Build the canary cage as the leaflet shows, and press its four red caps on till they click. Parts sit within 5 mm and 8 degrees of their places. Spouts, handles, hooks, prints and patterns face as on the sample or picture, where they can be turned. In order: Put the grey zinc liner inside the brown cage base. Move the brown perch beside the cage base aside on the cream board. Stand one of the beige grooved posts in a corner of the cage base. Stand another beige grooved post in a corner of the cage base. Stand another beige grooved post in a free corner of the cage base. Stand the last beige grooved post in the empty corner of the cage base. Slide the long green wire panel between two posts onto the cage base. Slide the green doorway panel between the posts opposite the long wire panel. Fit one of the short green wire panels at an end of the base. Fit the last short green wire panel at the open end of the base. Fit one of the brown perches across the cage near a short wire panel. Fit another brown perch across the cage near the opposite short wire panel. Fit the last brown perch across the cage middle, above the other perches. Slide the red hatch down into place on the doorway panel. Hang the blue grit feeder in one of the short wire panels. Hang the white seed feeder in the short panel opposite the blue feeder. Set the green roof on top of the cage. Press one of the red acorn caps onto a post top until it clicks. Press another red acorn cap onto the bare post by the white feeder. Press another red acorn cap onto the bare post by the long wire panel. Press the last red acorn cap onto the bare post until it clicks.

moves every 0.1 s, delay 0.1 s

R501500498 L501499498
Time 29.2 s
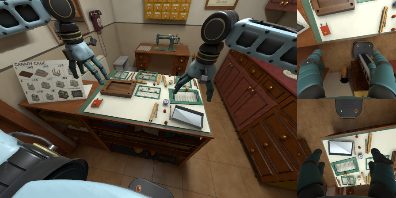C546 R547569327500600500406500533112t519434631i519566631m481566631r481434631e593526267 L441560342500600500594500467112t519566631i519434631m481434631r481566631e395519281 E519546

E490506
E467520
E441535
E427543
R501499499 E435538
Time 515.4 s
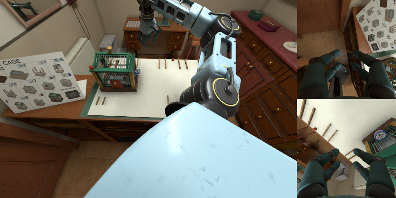C557 R504578398502596527424519438033t519476631i519525631m481524631r481476631e566545343 L370553259472593524522482596027t519521631i519478631m481479631r481521631e392549185 E450557

R565543547509529508500
R564545546509528508500
R563548546509528508500
R561551545509527509500
R559553544510527509500
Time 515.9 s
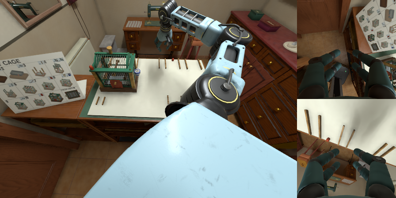C557 R529596417505593536405515474033t519476631i519525631m481524631r481476631e575549338 L370553259472593524522482596027t519521631i519478631m481479631r481521631e392549185 E450557

R556554542510526510500
R551553539509525509500
R540545532508519507500
R528534524506513505500
R518523515e485503509
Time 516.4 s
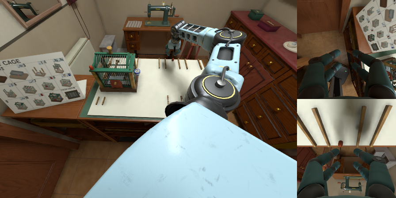C557 R550617434507590543400503509033t519476631i519525631m481524631r481476631e572552339 L370553259472593524522482596027t519521631i519478631m481479631r481521631e391549185 E450557

R511514509503504501500e489502507
R506508505e491500505
R503504502
hold
hold
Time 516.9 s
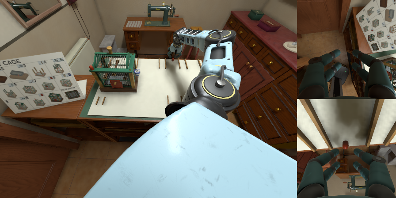C557 R555624439508588546401500516033t519476631i519525631m481524631r481476631e568553342 L370553259472593524522482596027t519521631i519478631m481479631r481521631e392549185 E450557

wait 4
R499498498
hold
R499498497
hold
hold
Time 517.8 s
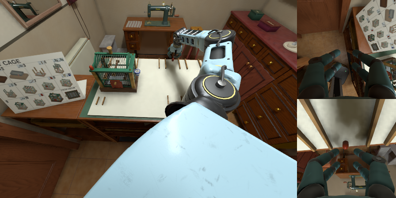C557 R555624439508588546401500516033t519476631i519525631m481524631r481476631e568553342 L370553259472593524522482596027t519521631i519478631m481479631r481521631e392549185 E450557

hold
hold
R502506501500500501500
R504513503
R504518505
R503518506t500504500i500494499m500495500r500505500
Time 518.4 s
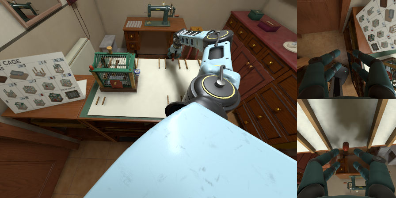C557 R555626439507588546401500516033t519476631i519525631m481524631r481476631e567553342 L370553259472593524522482596027t519521631i519478631m481479631r481521631e392549185 E450557

R502513505
R502508503t500504500i500495500
R501504501t500504500i500496500m500495500r500505500
Rt500504500i500496500m500495500r500505500
Rt500504500i500495500r500505500
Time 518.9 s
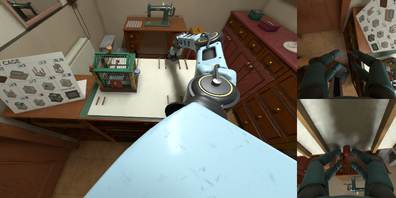C557 R556631441507588546401499516021t519481631i519519631m481519631r481482631e562556344 L370553259472593524522482596027t519521631i519478631m481479631r481521631e392549185 E450557

Rt500504500i500496500m500495500r500505500
Rt500504500i500496500m500495500r500505500
Rt500499500i500501500r500505500
Rm500495500r500505500
Rm500495500r500505500
